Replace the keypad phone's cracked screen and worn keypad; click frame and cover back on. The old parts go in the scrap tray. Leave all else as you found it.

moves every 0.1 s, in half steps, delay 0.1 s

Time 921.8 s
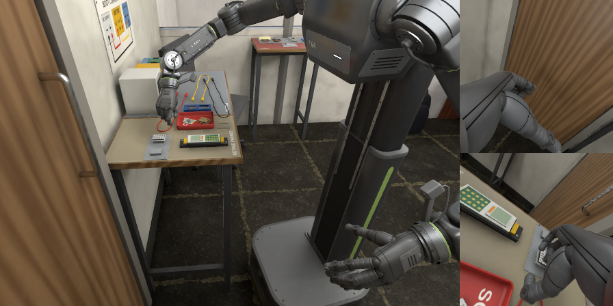C536 R450619456501600500494500400027t514512590i513566591m505537562r492534555l482533550e504546523 L551605322432548555559493580080t513510603i518411604m503410605r489410602l476412586e642575373

R445506444500476503500
R467518467502486501500
R486524486
R497520497
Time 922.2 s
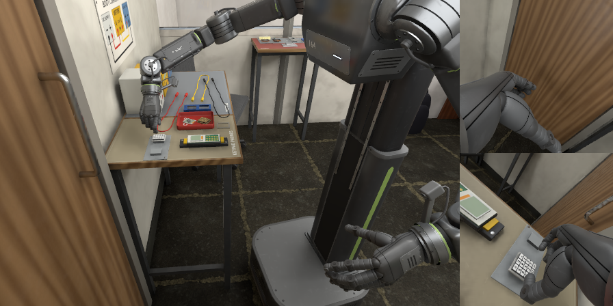C536 R441621447501600500508500400027t514512590i513566591m505537562r492534555l482533550e495550506 L551605322432548555559493580080t513510603i518411604m503410605r489410602l476412586e642575373

hold
hold
hold
hold
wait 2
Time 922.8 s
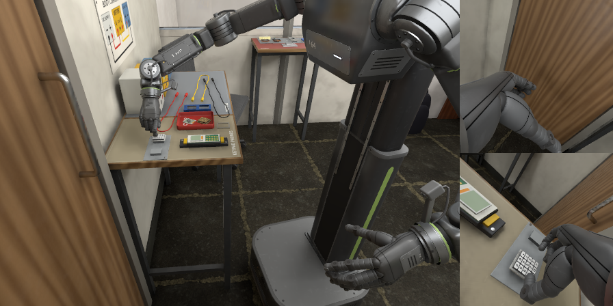C536 R440623447500600500508500400027t514512590i513566591m505537562r492534555l482533550e495552504 L551605322432548555559493580080t513510603i518411604m503410605r489410602l476412586e642575373

R503498503
hold
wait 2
R503512500
R503522500
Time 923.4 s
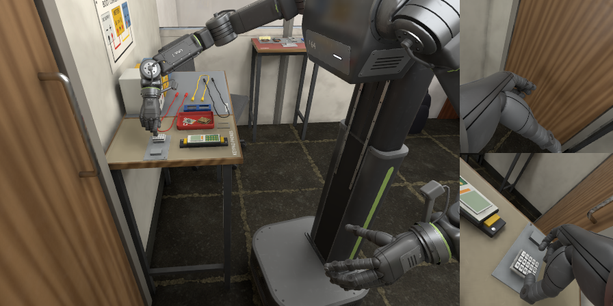C536 R441623447500600500508500400027t514512590i513566591m505537562r492534555l482533550e495552504 L551605322432548555559493580080t513510603i518411604m503410605r489410602l476412586e642575373

R503528497
R501524498
R501516498
hold
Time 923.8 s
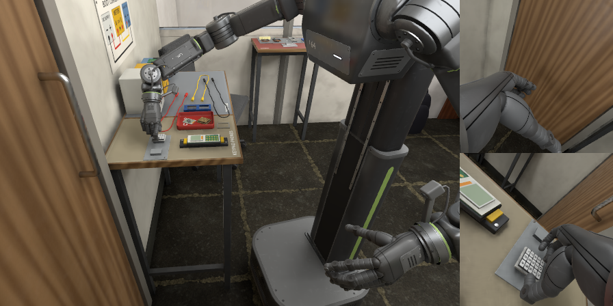C536 R441628447500600500508500400027t514512590i513566591m505537562r492534555l482533550e495554502 L551605322432548555559493580080t513510603i518411604m503410605r489410602l476412586e642575373

hold
hold
Rt500502500i500497500
Rt500504500i500495500
hold
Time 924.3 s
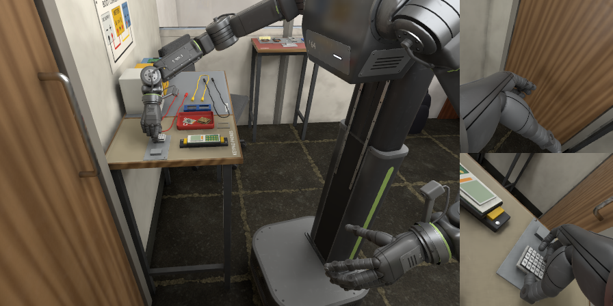C536 R441628447500600500508500400024t513514590i513564591m505537562r492534555l482533550e495554502 L551605322432548555559493580080t513510603i518411604m503410605r489410602l476412586e642575373

Rt500503500i500495500
Rt500502500i500495500
Rt500502500
Rt500502500i500495500
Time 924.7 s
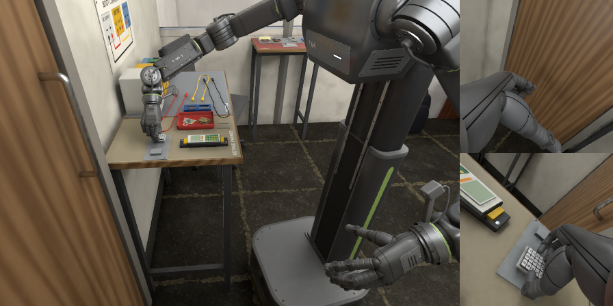C536 R441628447500600500508500400018t513517590i514559591m505537562r492534555l482533550e495554502 L551605322432548555559493580080t513510603i518411604m503410605r489410602l476412586e642575373

Rt500499500i500499500
Rt500503499i500496499m500500499r500500499
Rm500500498r500500498l501501498
Rt501505499i501495499m500500497r500500497
R502494501t500505499i501494498
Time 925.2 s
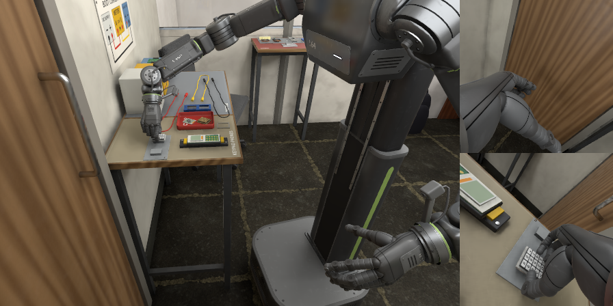C536 R441628447500600500508500400017t514517591i514558592m505537560r492534554l482533549e495554502 L551605322432548555559493580080t513510603i518411604m503410605r489410602l476412586e642575373

R503488500t500506498i501493497m500500497r500500498l500500498
R503472500i501492497r500500498
R511458499t500508497i501490496m500500497r500500498l500500498
R545458496
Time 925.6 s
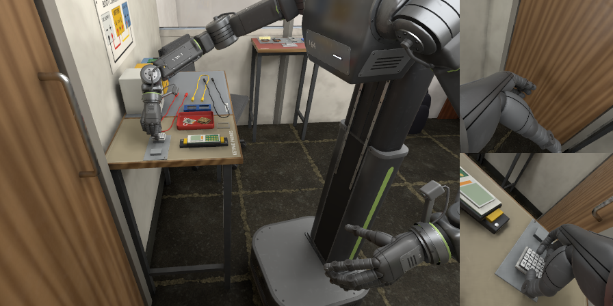C536 R441625447500600501508501400017t514518591i514558592m505537557r492534551l482533546e495552504 L551605322432548555559493580080t513510603i518411604m503410605r489410602l476412586e642575373

R585468495i502490496m500500498r500500498l500500498
R619482495m500500498r500500498
R634490492
R641494490
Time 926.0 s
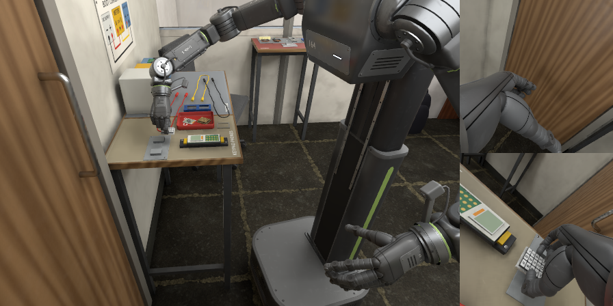C536 R452620446499600501508501400017t514518591i514558592m505537555r492534549l482534545e499549514 L551605322432548555559493580080t513510603i518411604m503410605r489410602l476412586e642575373

R640496489m500501498r499501499l500501499
R633496491
R619500492498498499500
R583514494
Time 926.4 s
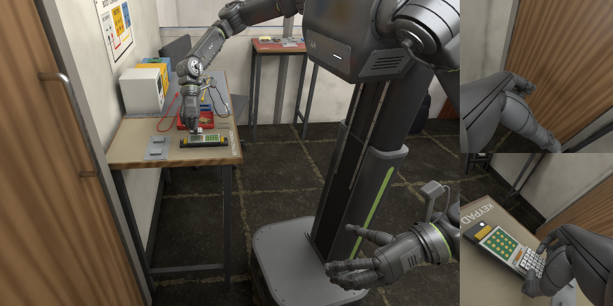C536 R476620444499600501508501400018t514518591i515558592m505538553r492534548l482534544e506546525 L551605322432548555559493580080t513510603i518411604m503410605r489410602l476412586e642575373

R544526498r500501499l500501499
R517524499
hold
hold
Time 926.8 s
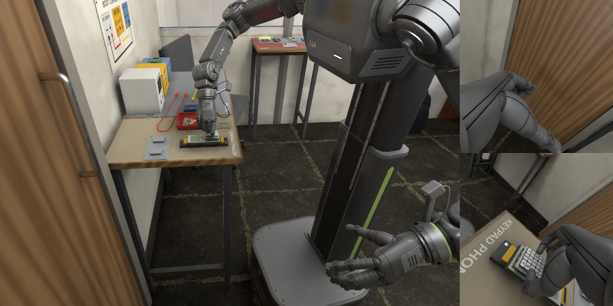C536 R487623444500600500508500400018t514518591i515558592m505538552r491535547l482535543e509547527 L551605322432548555559493580080t513510603i518411604m503410605r489410602l476412586e642575373

hold
hold
R498504499498502493500
R498506496496502489500
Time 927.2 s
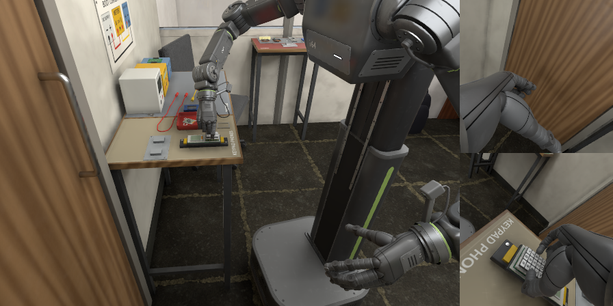C536 R487623444501600500508500400018t514518591i515558592m505538552r492535547l482535543e509547527 L551605322432548555559493580080t513510603i518411604m503410605r489410602l476412586e642575373

R498508496498502490500
R498508499
R502506501
R505504504
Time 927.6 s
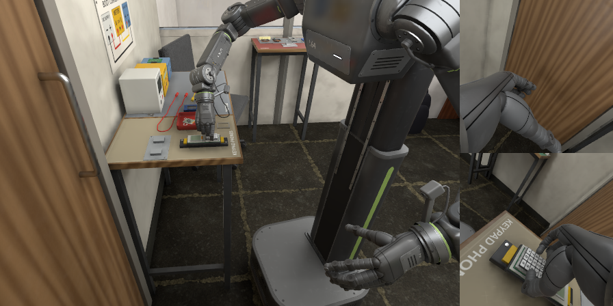C536 R487625443505600499507499400018t514518591i515558592m505538552r492535547l482535543e508548526 L551605322432548555559493580080t513510603i518411604m503410605r489410602l476412586e642575373

R505504507
R506502508
hold
R505502504
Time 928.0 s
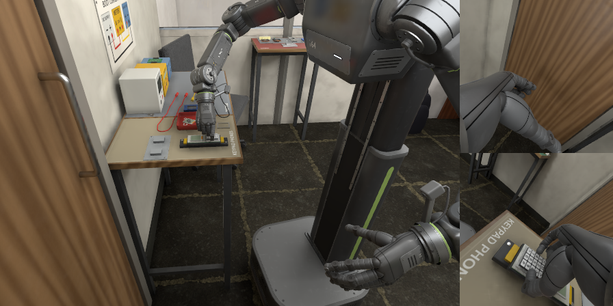C536 R487625444505600499507499400017t514518591i514559592m505538552r492535547l482535543e509548527 L551605322432548555559493580080t513510603i518411604m503410605r489410602l476412586e642575373

R502502501
R498502499
R498502496
hold
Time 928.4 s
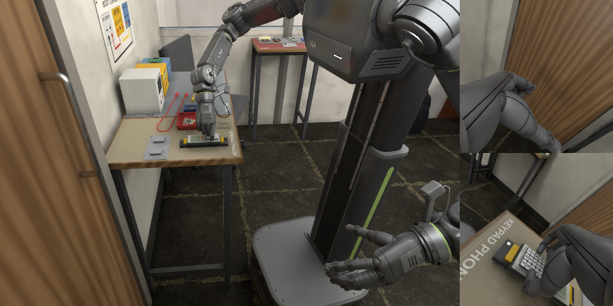C536 R487625444505600499507499400017t514518591i515559592m505538552r492535547l482535543e508548526 L551605322432548555559493580080t513510603i518411604m503410605r489410602l476412586e642575373

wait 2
R500500500t500506498i501492497r500501500
Rt500502499i500497499
Rt500499500i500501500r500499500
Rt500498500r500499500
Rt500497500i500503500
Rt500497500i500503500
